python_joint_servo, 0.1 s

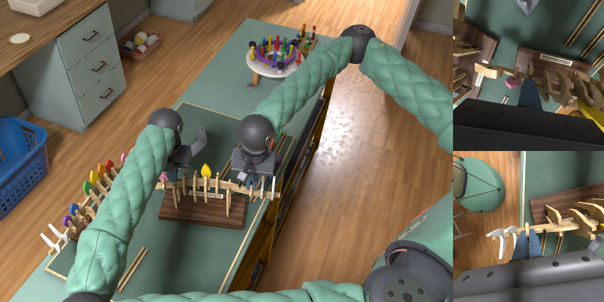R joints 94 18 -90 119 -87 89 -28, 548 128 169, 0 0 -100, 77 63 0, 5. L joints 93 55 -91 112 92 -91 6, 723 271 160, 0 0 -100, -77 -64 0, 0. Torso joints 561. Camera 77 653 1069, 50 -46 -73, -67 -74 0
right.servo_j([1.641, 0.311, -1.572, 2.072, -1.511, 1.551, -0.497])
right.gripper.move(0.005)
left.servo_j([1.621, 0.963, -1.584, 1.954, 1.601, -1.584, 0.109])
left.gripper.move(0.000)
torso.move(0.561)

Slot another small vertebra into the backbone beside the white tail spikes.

right.servo_j([1.639, 0.313, -1.574, 2.073, -1.514, 1.550, -0.497])
right.gripper.move(0.000)
left.servo_j([1.618, 0.964, -1.587, 1.955, 1.597, -1.581, 0.110])
